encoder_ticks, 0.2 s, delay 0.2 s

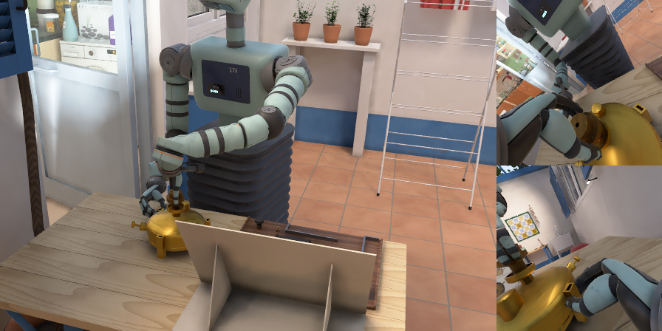R joints 3 2 -24 97 15 -23 74, 471 -5 54, 37 86 -36, 92 -39 0, 14, tips 13 25 104, 17 51 105, 4 52 105. L joints 77 30 -67 56 150 -112 -66, 505 85 150, 0 0 -100, 78 63 0, 58, tips 13 -4 105, 20 -75 106, 5 -75 105. Torso joints 268. Base. Camera 1545 878 805, -81 -44 -39, -48 87 3
2081,2075,1777,3147,2222,1786,2888,14,13,25,104,17,51,105,4,52,105,2922,2393,1289,2682,3760,771,1293,58,13,-4,105,20,-75,106,5,-75,105,268,0,0,2048

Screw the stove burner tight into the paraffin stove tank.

2080,2076,1778,3148,2222,1786,2888,0,15,46,97,17,38,99,4,43,102,2836,2563,1311,2980,3485,1232,1645,59,13,-3,105,20,-75,105,5,-75,105,268,0,0,2048
